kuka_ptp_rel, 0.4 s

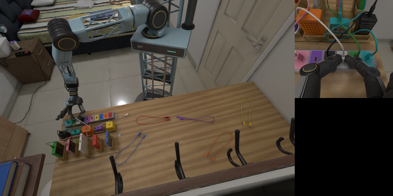R joints 42 82 -20 88 -76 -65 105, 597 -468 58, 70 28 -65, 42 -91 6, 1, tips 0 -15 174, 30 126 155, 0 9 177, -30 126 155. Torso joints 727. Camera 904 253 1016, -54 -21 -81, -31 95 -4

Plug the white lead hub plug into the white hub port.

PTP_REL {A1 0.03, A2 -1.17, A3 -0.27, A4 1.27, A5 -0.31, A6 -0.35, A7 -0.20}
GRIP(2.3)
SET_thumb({thumb_x 0.0, thumb_y -30.8, thumb_z 16.5})
SET_middle({middle_x 0.0, middle_y 44.2, middle_z 30.5})
